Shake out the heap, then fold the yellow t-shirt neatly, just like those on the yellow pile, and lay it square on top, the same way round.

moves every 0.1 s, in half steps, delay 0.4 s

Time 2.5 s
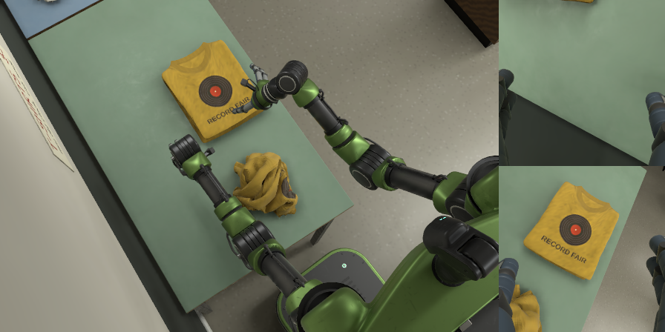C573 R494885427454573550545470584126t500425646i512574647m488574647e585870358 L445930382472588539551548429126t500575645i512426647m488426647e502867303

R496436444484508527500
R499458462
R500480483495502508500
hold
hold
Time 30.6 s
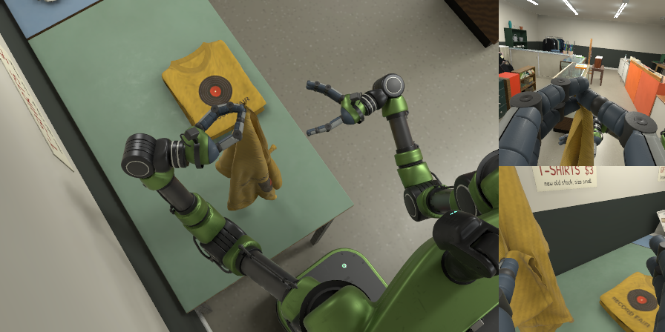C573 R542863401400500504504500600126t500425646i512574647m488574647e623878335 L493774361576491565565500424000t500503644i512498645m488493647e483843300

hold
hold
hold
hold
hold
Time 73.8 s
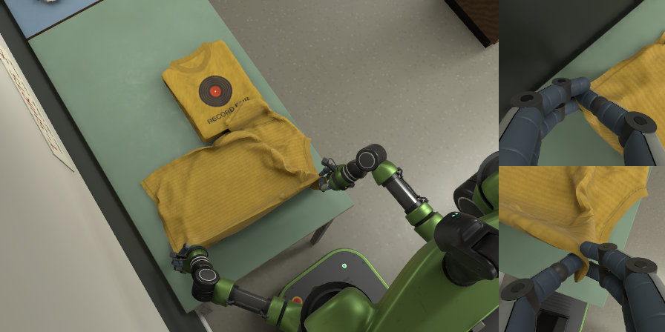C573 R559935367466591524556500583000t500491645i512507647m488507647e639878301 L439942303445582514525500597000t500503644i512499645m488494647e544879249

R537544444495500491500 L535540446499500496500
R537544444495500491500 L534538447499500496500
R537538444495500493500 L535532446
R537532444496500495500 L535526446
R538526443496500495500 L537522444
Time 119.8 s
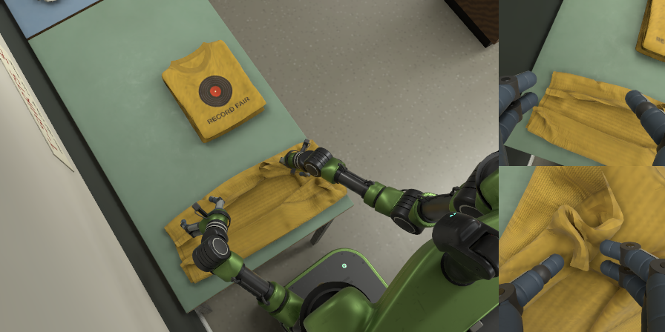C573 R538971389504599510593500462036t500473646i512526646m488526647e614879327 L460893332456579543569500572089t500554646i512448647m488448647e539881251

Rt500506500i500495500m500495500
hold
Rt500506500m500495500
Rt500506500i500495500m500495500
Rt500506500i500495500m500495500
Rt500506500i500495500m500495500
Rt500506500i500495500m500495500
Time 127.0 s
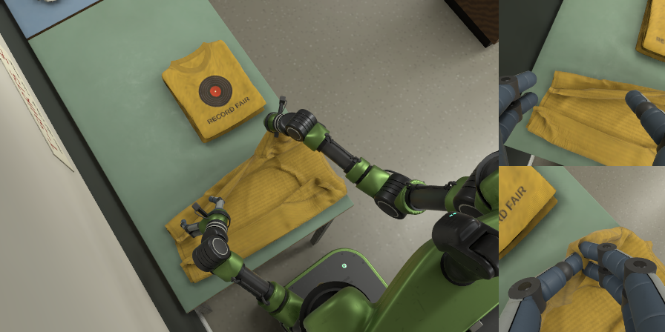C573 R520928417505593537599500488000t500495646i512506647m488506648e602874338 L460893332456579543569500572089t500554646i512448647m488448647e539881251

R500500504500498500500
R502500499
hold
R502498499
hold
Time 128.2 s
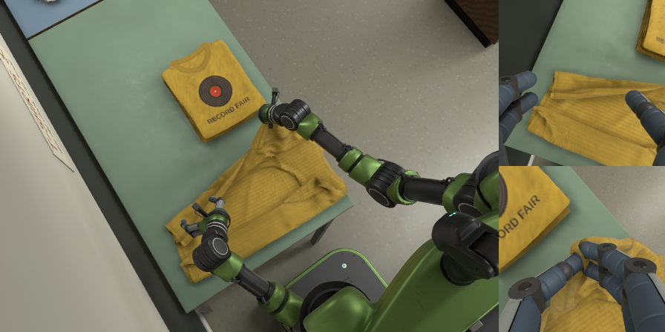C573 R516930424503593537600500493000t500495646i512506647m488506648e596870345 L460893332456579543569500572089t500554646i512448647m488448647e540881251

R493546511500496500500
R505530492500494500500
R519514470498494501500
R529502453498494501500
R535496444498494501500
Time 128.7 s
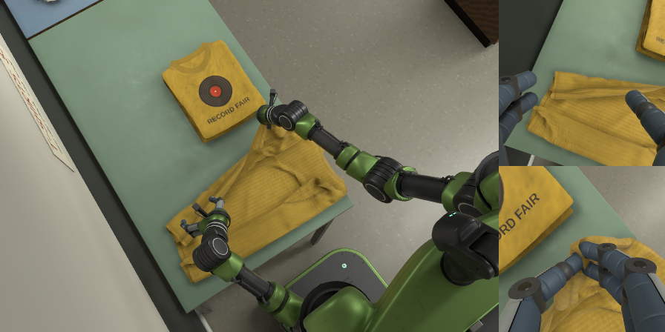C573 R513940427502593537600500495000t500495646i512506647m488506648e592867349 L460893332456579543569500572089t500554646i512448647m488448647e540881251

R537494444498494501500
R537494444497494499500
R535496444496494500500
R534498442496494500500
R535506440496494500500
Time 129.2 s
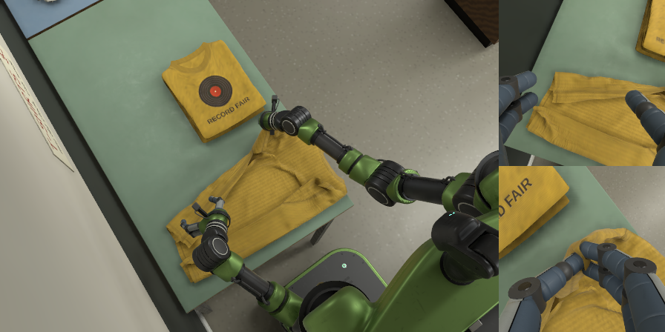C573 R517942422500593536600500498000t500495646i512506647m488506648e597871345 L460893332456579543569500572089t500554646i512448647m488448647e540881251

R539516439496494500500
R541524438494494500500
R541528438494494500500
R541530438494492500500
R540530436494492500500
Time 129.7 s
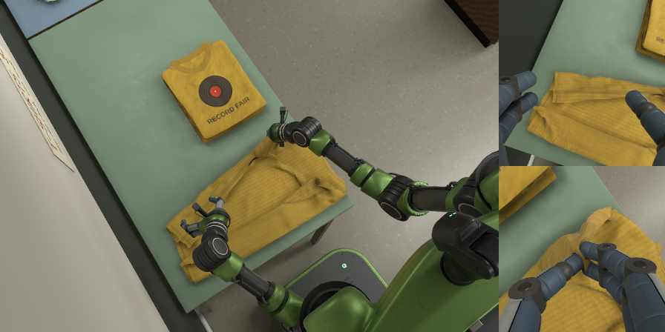C573 R523942411499594534600500503000t500495646i512506647m488506648e606876335 L460893332456579543569500572089t500554646i512448647m488448647e540881251

R538530437494494500500
R538530437493494498500
R535530444493494498500
R531532452493496498500
R529534457494496500500
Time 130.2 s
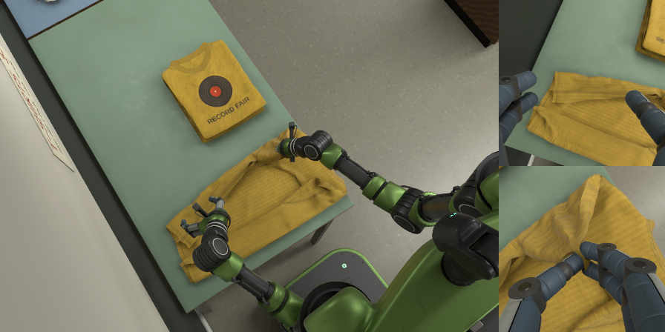C573 R531948398497595530600500507000t500495646i512506647m488506648e615879327 L460893332456579543569500572089t500554646i512448647m488448647e539881251

R525536459494498500500
R525536459494496500500
R526534460494498500500
R526534460493496498500
R526534460
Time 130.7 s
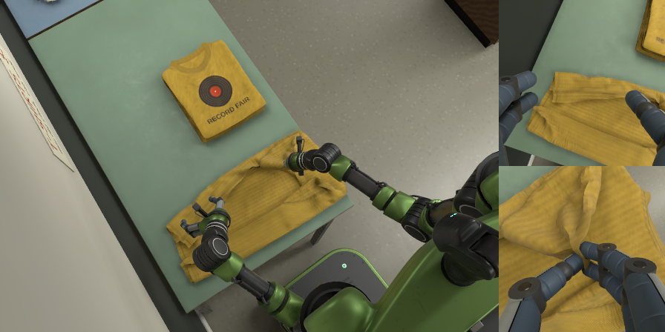C573 R538954387497597526599500511000t500496646i512506647m488506648e622881321 L460893332456579543569500572089t500554646i512448647m488448647e539881251

R522530466496498500500
R519528471496500500500
R517524477496500500500
R513522478496500500500
R513522478496500500500
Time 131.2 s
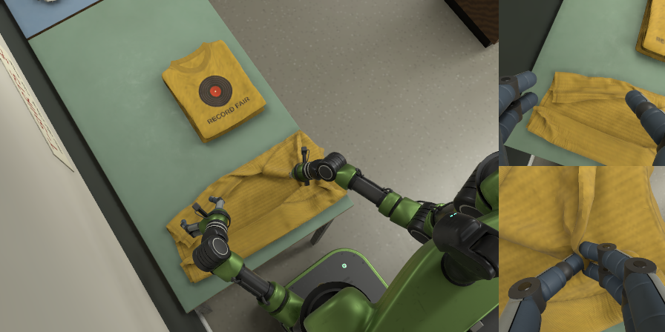C573 R542962379497598521599500513000t500496646i512506647m488506648e626881318 L460893332456579543569500572089t500554646i512448647m488448647e539881251

R514520480496500500500
R511514485
hold
hold
hold
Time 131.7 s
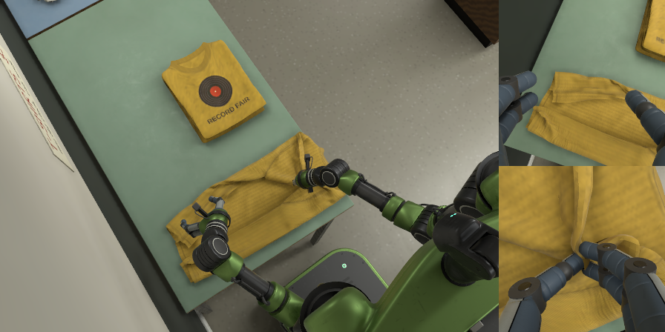C573 R545967374497598518599500513000t500496646i512506647m488506648e628881316 L460893332456579543569500572089t500554646i512448647m488448647e539881251

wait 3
R504502492
R507504485
R509504479
R509504479
R509504479
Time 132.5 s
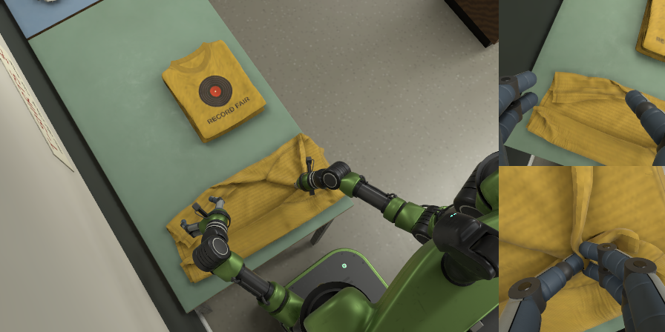C573 R547969372498599517599500513000t500496646i512506647m488506648e628881316 L460893332456579543569500572089t500554646i512448647m488448647e539881251

R509506479
R507504485
R505502490
hold
hold
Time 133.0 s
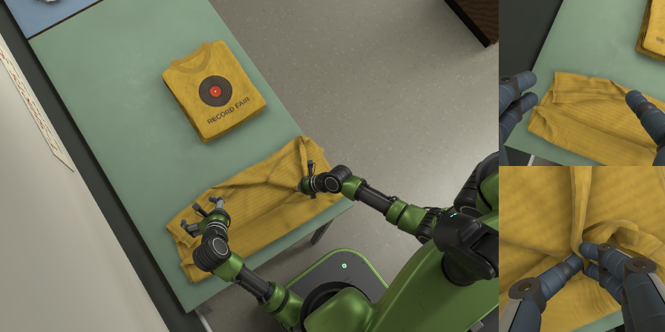C573 R548970369498599517599500513000t500496646i512506647m488506648e630881314 L460893332456579543569500572089t500554646i512448647m488448647e539881251

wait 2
Rt500523486i500483491m500481490
R502500499t500508494i500495496m500493495
Rt500490499i500510499m500509499
Rt500484500i500516500m500511499
Rt500480500i500517500m500517500
Rt500486500i500511500
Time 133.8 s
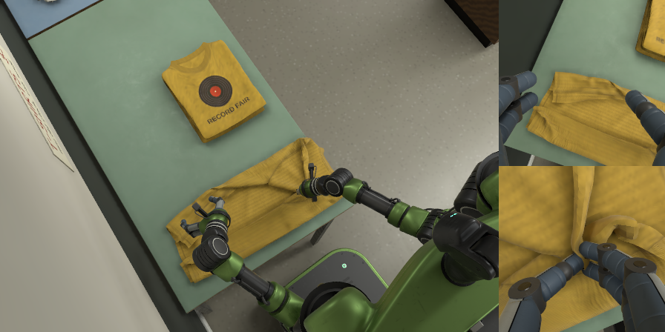C573 R549970367498599517599500513000t500495646i512506647m488506648e632881313 L460893332456579543569500572089t500554646i512448647m488448647e539881251

Rt500494500i500504500m500507500
Rt500499500m500502500
hold
Rt500501500m500499500
hold
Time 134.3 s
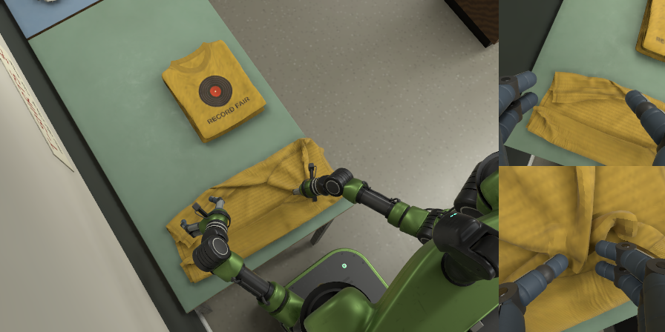C573 R549971367498599517599500513029t500476645i512522646m488522646e632881313 L460893332456579543569500572089t500554646i512448647m488448647e539881251

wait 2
R503484497
R505470496
R504458494
R504454494
R506452493
R502450495503498501500
R493434498507492502500
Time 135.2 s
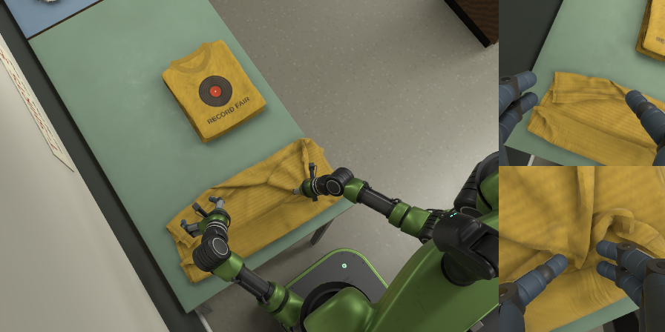C573 R549967367498598517599500513028t500477645i512522646m488522646e633881312 L460893332456579543569500572089t500554646i512448647m488448647e539881251

R481418501512486504500
R472406504517482506500
R468400506518480508500
R468398506521480509500
R468398506521480509500
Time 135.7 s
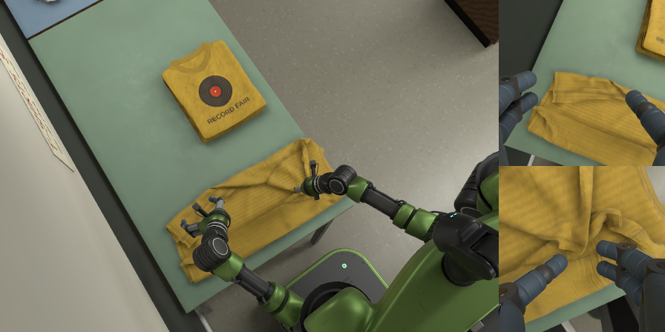C573 R549957366496598519599501515028t500477645i512522646m488522646e636881310 L460893332456579543569500572089t500554646i512448647m488448647e539881251

R468398506520478508500
R466398506520478508500
R466398506520478508500
R466398506521480509500
R466398506521480509500
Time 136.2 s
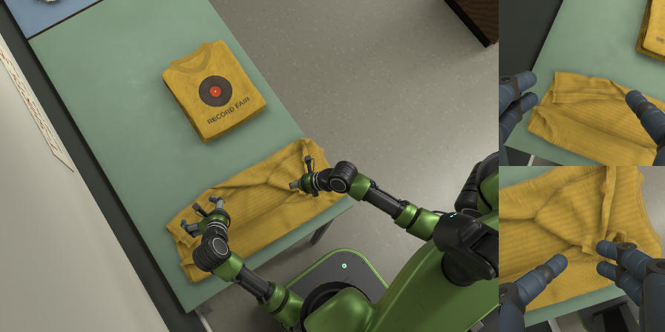C573 R542937368488594531596503529028t500477645i512522646m488522646e638880309 L460893332456579543569500572089t500554646i512448647m488448647e539881251

R466398506521480509500
R466398506520478508500
R467398508520478508500
R469398507520478508500
R469402507520480508500
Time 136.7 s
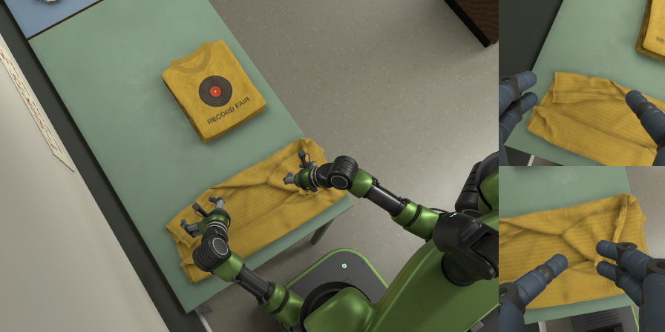C573 R534916369477588541590503543028t500477645i512522646m488522646e637881310 L460893332456579543569500572089t500554646i512448647m488448647e539881251

R478430504515486505500
R488460502
R497484499
hold
hold
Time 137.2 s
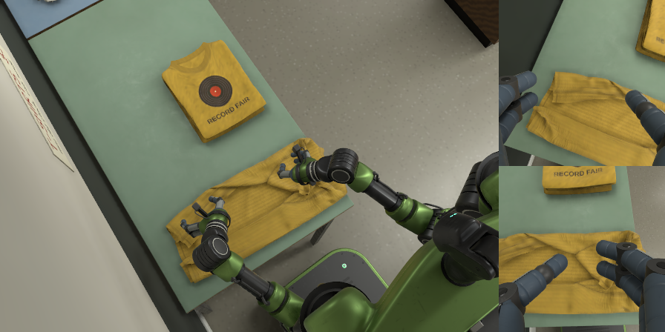C573 R527896371466580549582501557028t500477645i512522646m488522646e632881314 L460893332456579543569500572089t500554646i512448647m488448647e539881251

hold
R516504498t500497500i500503500m500503500 L528504524497504499500t500492500i500508500m500508500
R531510497497500499500 L554510548497508497500t500489500i500512500m500512500
R545516494 L575512568494510496500t500489500i500512500m500512500
R549516494495502498500 L584514576494510496500t500489500i500512500m500512500
R551516494 L584514577494510496500t500488500i500512500m500512500
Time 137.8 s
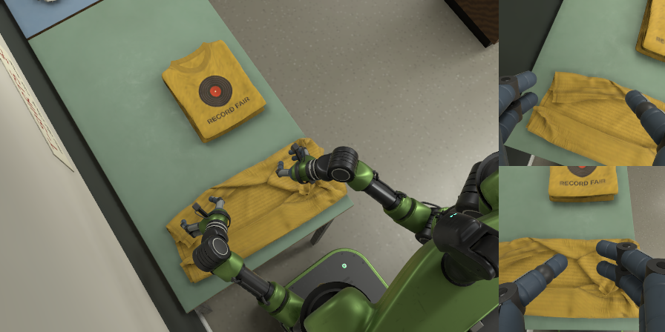C573 R526893372464579550581500558028t500477645i512522646m488522646e630881315 L460893332456579543569500572089t500554646i512448647m488448647e539881251

R549516494495502498500 L584516577494510496500t500488500i500512500m500512500
R549518494497502497500 L584516577493510494500t500495500i500503500m500503500
R547516495497502497500 L584516577493512494500t500493498i500506499m500506499
R549518494497502497500 L584516577493512494500t500496500i500504500m500504500
R549516494497502497500 L584514577494512496500t500493499i500505499m500505499
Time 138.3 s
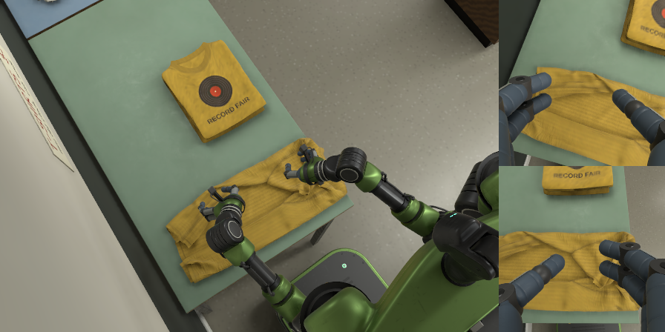C573 R533896371465580548582500558034t500474645i512525646m488525646e636881311 L473896344460581542573501568057t500538646i512464647m488464647e539881251

R549516494495502498500 L586514577493510494500t500486496i500511497m500511497
R549516494 L586514577493510494500t500497500i500502500m500502500
R549516494497502497500 L584514577493510494500t500503501i500499501m500499501
R548518493497502497500 L584516577493512494500
R547516493497502497500 L584516577494512496500
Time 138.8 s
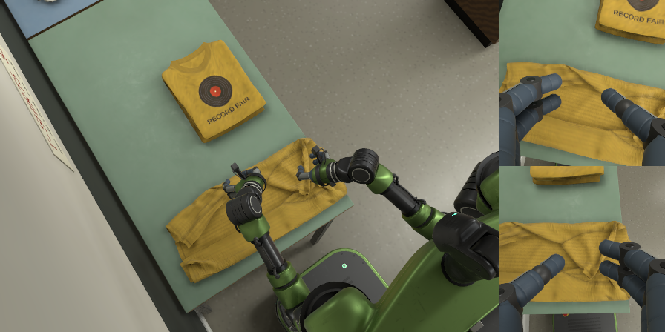C573 R543899370467582547582500557034t500474645i512525646m488525646e642880305 L490900360466585540578502562038t500528645i512473646m488472646e536881256

R547516493497502497500 L584516576494512496500
R547516493497502497500 L584514576493510494500
R548518493497502497500 L584514576493510494500
R549518494495502498500 L584514577495510493500
R548516493495502498500 L584516577495510493500
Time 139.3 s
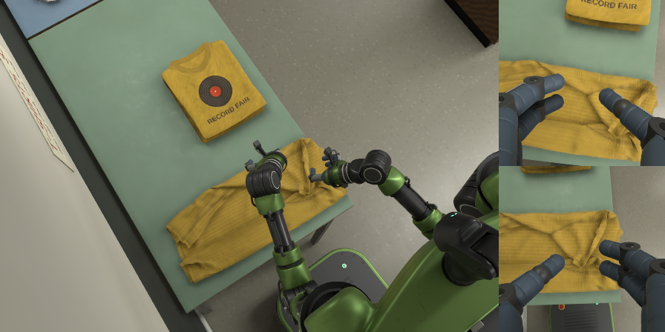C573 R553903369469584545583500556034t500474645i512525646m488525646e648878299 L507903376472588538583502556035t500526645i512474647m488474647e534880267

R547516493497502497500 L584514577493512494500
R547516493497502497500 L582514578494512496500
R547516495497502497500 L582514576494512496500
R548516493497502497500 L582514576493510494500
R548516493497502497500 L584514576493510494500
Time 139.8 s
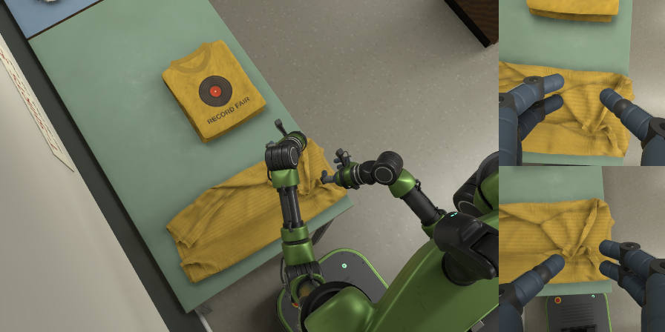C573 R562907368471586543584501555034t500474645i512525646m488525646e651875292 L524907392478591536586502550036t500527645i512474647m488474647e534876280

R544516492497502497500 L580514571493510494500
R532512494 L557510551
L531504527
hold
hold
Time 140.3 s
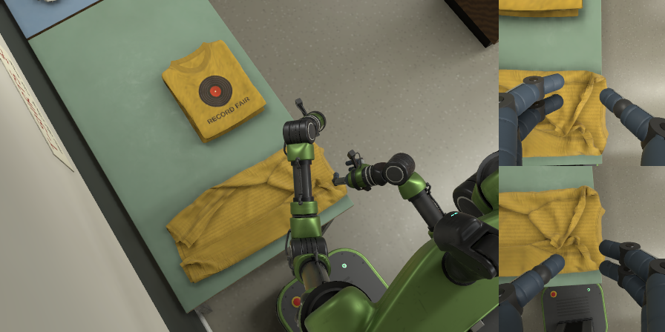C573 R572910367474587541584500554034t500474645i512525646m488525646e651873284 L540910408483593532590501544036t500527645i512474647m488474647e537869297

hold
hold
hold
hold
L499498496
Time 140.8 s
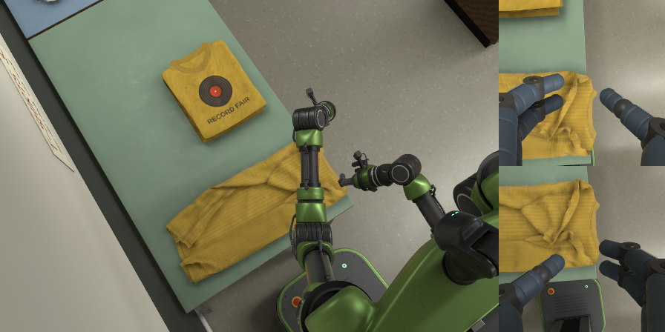C573 R576912367475588540585500553034t500474645i512525646m488525646e650872281 L548912415486594531591500541036t500527645i512474647m488474647e539865304

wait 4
R499502498 L499502498
R501510497e499512503 L499510498e500510500
R501522497e499524503 L499522498e500522500
R500536496e499540503 L501536497e500538500
R499550496e499550503 L501550497e500550500
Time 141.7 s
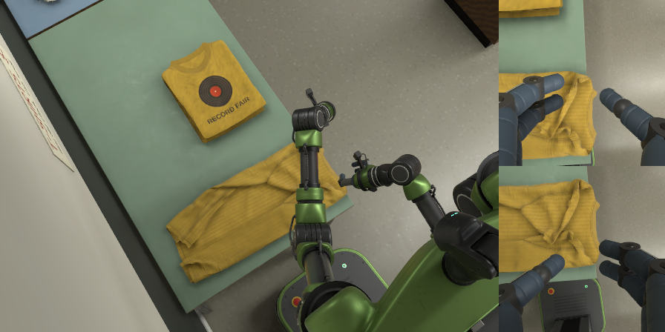C573 R576912367475588540585500553034t500474645i512525646m488525646e650872281 L548912415486594531591500541036t500527645i512474647m488474647e539865304

R499562496e499556503 L501562497e500556500
R499568498e498558501 L499568496e500558500
R499564498500500500500e498558501 L499564496e500558500
R501558497e498558501 L499558496e500556500
R501556497e498558501 L499554498e500556500
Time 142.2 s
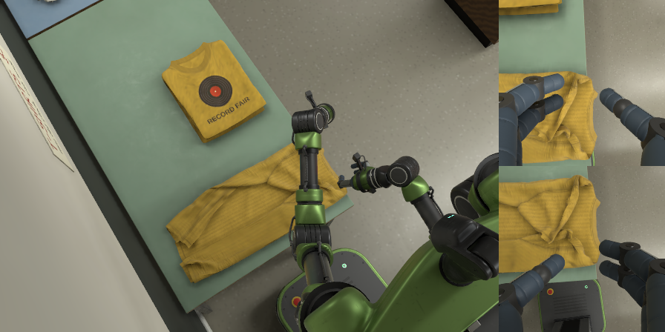C573 R576917367475588540585500553034t500474645i512525646m488525646e650877281 L548917415486594531591500541036t500527645i512474647m488474647e539870304

R500556496e498558501 L501554497e500556500
R499556496e499558503 L501556497e500556500
R499556498e499558503 L501556497e500556500
R499556498e499558503 L499554498e500556500
R499554498e498558501 L499554498e500556500
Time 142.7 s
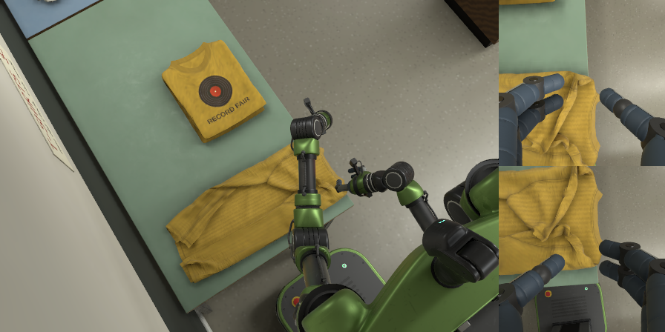C573 R576930367475588540585500553034t500474645i512525646m488525646e650888281 L548930415486594531591500541036t500527645i512474647m488474647e539882304

R499554498e498558501 L499554498e500556500
R499554498e498558501 L499554496e500556500
R501554497e498556501 L499554496e500556500
R501552497e498556501 L499552498e500556500
R500550496e498556501 L499548498e500556500
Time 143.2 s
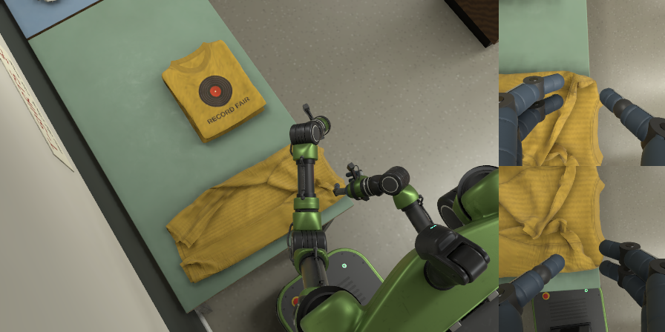C573 R576942367475588540585500553034t500474645i512525646m488525646e650900281 L548942415486594531591500541036t500527645i512474647m488474647e539893304

R499542496e499558503 L501540497e501556502
R499530498e499544503 L501528497e500542500
hold
hold
hold
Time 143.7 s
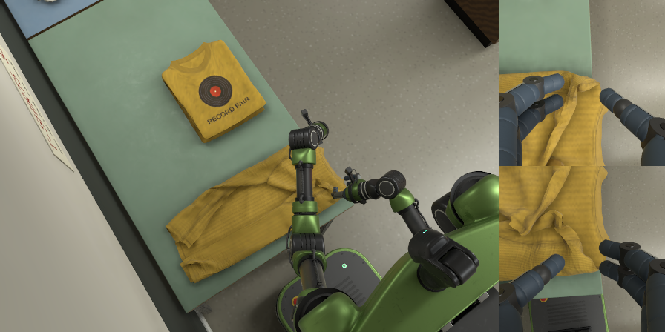C573 R576954367475588540585500553034t500474645i512525646m488525646e650914281 L547954415486594531591500541036t500527645i512474647m488474647e539907304

hold
R499508496492500495500 L497508499495500498500
R499516498483500489500 L498516501490500495500
R499522498477500485500 L497522503487500494500
R500526500475500484500 L497524503485500493500
R499526498474500482500 L496524501485500493500
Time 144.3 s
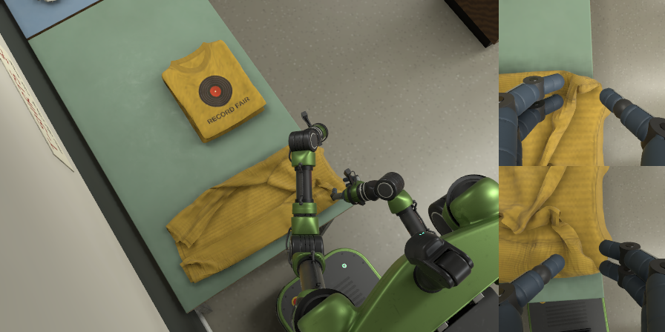C573 R576957367475588540585500553034t500474645i512525646m488525646e650917281 L548956415486594531591500541036t500527645i512474647m488474647e539910304

R499524498474500482500 L498522501485500493500
R497524499472500483500 L498522501485500493500
R497526499473500484500 L498522501485500493500
R497526499473500484500 L496522501485500493500
R499524498475500484500 L496522501486500492500
